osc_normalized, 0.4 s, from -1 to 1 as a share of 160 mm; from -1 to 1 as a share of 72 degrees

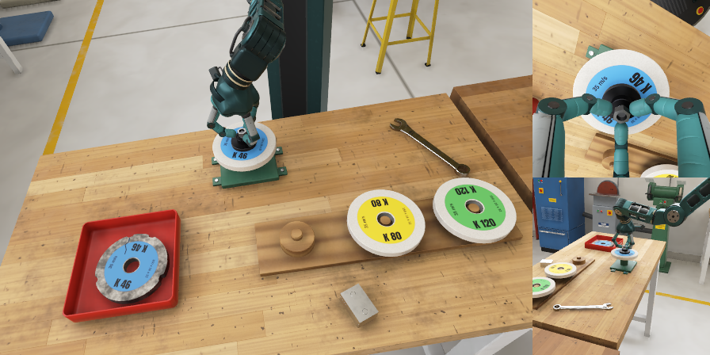R 560 134 110, 0 0 -100, -43 90 0, 26, tips 0 -22 136, 18 10 136, -18 11 136. Base. Camera 1069 479 697, -55 -32 -77, -41 91 -9

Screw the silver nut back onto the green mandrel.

[-0.002, -0.001, 0.000, 0.000, 0.000, 0.664, 0.74, 0.000, 0.026, 0.006, -0.019, -0.012, -0.001, 0.024, -0.013, -0.001, 0.000, 0.000, 0.000]
